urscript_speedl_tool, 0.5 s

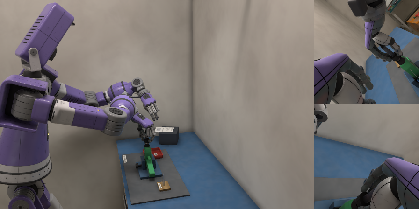R -76 593 1351, 1 100 1, 91 0 -41, 25, tips 14 26 124, 23 67 125, 7 66 125, -10 40 66. L -38 536 1494, 37 91 -20, -24 30 92, 18, tips 15 -30 125, 24 -63 125, 6 -63 125, -10 -40 66. Base. Camera 771, -1 29 96, 100 4 0

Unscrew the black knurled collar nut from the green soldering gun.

speedl(in_tool([0.001, 0.001, 0.000, 0.01, 0.00, -1.51]), a=5) # right
rq_move(241) # right
set_thumb([0.003, 0.035, -0.010]) # right
set_index([-0.001, -0.015, -0.004]) # right
set_middle([-0.002, -0.016, -0.007]) # right
set_ring([0.000, 0.000, -0.004]) # right
speedl(in_tool([0.000, 0.000, 0.000, 0.00, 0.00, 0.00]), a=5) # left
rq_move(207) # left
set_thumb([0.000, 0.000, 0.000]) # left
set_index([0.000, 0.000, 0.000]) # left
set_middle([0.000, 0.000, 0.000]) # left
set_ring([0.000, 0.000, 0.000]) # left
set_base([0.000, 0.000, 0.000])
